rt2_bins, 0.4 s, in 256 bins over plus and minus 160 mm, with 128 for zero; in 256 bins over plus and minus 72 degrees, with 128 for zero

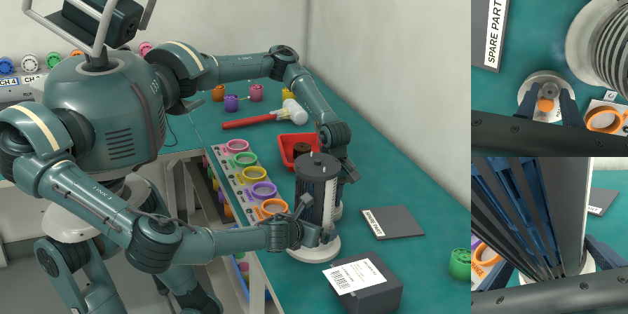R 435 241 62, 0 88 -47, 100 0 0, 107. L 422 363 53, -1 2 -100, -65 -76 -1, 34. Base. Camera 867 -685 871, -50 70 -52, 82 57 -2

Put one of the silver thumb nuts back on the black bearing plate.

0 128 128 128 128 128 128 24 128 128 128 128 128 128 206 128 128 128
